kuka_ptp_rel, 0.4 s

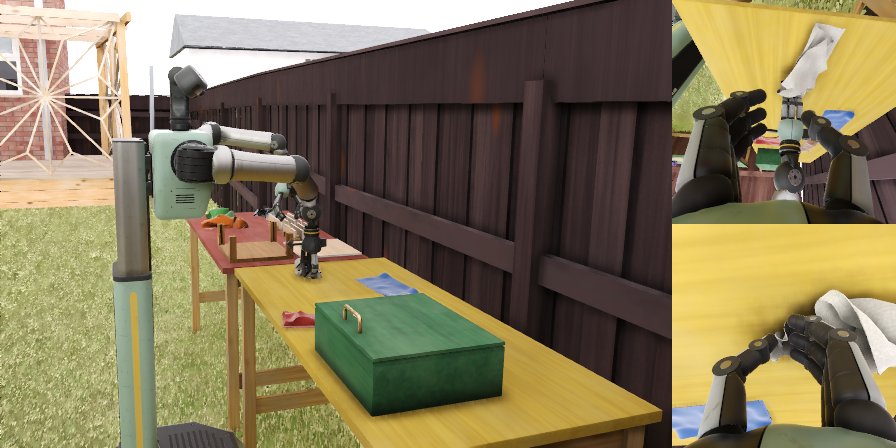R joints 86 -13 -116 59 -66 9 75, 535 107 22, 1 0 -100, 0 100 0, 12, tips 0 -16 145, 23 13 147, 0 14 147, -23 13 147. L joints 116 66 -119 103 -67 29 -50, 502 314 211, 0 -42 -91, 100 0 -1, 40, tips 0 30 145, 23 -28 147, 0 -28 147, -23 -28 147. Torso joints 777. Base. Camera -150 -2111 634, 33 93 -18, 94 -33 1

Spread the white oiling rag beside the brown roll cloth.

R: PTP_REL {A1 -0.01, A2 -0.17, A3 0.03, A4 -0.17, A5 -0.05, A6 0.04, A7 0.01}
R: GRIP(0.0)
R: SET_thumb({thumb_x 0.0, thumb_y 5.2, thumb_z 0.0})
R: SET_index({index_x 0.0, index_y -5.6, index_z 0.1})
R: SET_middle({middle_x 0.0, middle_y -6.2, middle_z 0.2})
R: SET_ring({ring_x 0.0, ring_y -5.4, ring_z 0.1})
L: GRIP(40.0)
